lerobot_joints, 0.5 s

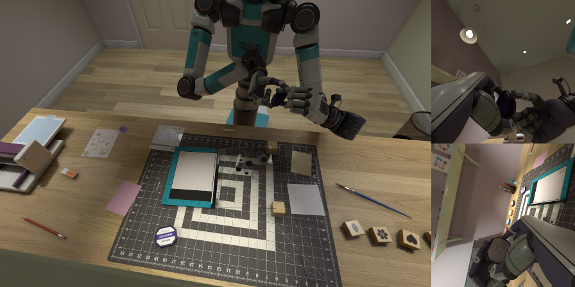R joints 51 7 -69 128 -25 -80 172, 470 173 997, 51 82 24, 82 -39 -42, 32, tips 15 9 123, 15 79 123, 7 33 70, -8 29 64, -17 31 57. L joints 27 22 16 103 128 -77 -32, 470 188 1001, -7 -98 -19, -36 20 -91, 30, tips 15 -14 122, 15 -81 123, 6 -36 86, -8 -31 78, -18 -32 70. Torso joints 266. Camera 970 178 1403, -55 -23 -80, -35 94 -3
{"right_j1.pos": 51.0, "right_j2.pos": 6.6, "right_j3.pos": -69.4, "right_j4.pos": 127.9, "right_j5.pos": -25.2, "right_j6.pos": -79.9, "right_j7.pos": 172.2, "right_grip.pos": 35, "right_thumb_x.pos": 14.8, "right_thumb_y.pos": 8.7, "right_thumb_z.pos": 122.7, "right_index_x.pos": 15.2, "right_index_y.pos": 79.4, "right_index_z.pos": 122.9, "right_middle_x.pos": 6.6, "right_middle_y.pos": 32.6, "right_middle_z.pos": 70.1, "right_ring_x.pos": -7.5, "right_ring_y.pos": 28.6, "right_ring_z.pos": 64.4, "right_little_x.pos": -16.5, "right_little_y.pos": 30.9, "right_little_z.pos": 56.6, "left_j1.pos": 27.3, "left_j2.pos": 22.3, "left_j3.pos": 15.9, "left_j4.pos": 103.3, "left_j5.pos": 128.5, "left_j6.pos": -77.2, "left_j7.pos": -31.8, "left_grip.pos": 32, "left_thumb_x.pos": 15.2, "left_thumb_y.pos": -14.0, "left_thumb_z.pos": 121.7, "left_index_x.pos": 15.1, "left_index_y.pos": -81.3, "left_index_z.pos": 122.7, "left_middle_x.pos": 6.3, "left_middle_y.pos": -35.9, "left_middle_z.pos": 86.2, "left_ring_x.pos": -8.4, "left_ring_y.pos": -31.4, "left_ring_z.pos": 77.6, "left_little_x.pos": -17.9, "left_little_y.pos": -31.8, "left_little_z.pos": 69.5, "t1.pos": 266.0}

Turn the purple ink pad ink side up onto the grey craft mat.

{"right_j1.pos": 51.1, "right_j2.pos": 6.6, "right_j3.pos": -69.4, "right_j4.pos": 127.9, "right_j5.pos": -25.2, "right_j6.pos": -79.9, "right_j7.pos": 172.2, "right_grip.pos": 40, "right_thumb_x.pos": 15.3, "right_thumb_y.pos": 4.9, "right_thumb_z.pos": 122.8, "right_index_x.pos": 15.0, "right_index_y.pos": 83.0, "right_index_z.pos": 122.9, "right_middle_x.pos": 6.6, "right_middle_y.pos": 32.2, "right_middle_z.pos": 70.8, "right_ring_x.pos": -7.5, "right_ring_y.pos": 28.5, "right_ring_z.pos": 64.4, "right_little_x.pos": -16.1, "right_little_y.pos": 30.9, "right_little_z.pos": 57.7, "left_j1.pos": 27.3, "left_j2.pos": 22.3, "left_j3.pos": 15.9, "left_j4.pos": 103.3, "left_j5.pos": 128.5, "left_j6.pos": -77.2, "left_j7.pos": -31.8, "left_grip.pos": 13, "left_thumb_x.pos": 16.2, "left_thumb_y.pos": -27.1, "left_thumb_z.pos": 119.9, "left_index_x.pos": 16.2, "left_index_y.pos": -67.6, "left_index_z.pos": 122.3, "left_middle_x.pos": 6.3, "left_middle_y.pos": -32.4, "left_middle_z.pos": 78.1, "left_ring_x.pos": -8.3, "left_ring_y.pos": -29.8, "left_ring_z.pos": 70.9, "left_little_x.pos": -15.8, "left_little_y.pos": -29.7, "left_little_z.pos": 61.3, "t1.pos": 266.1}
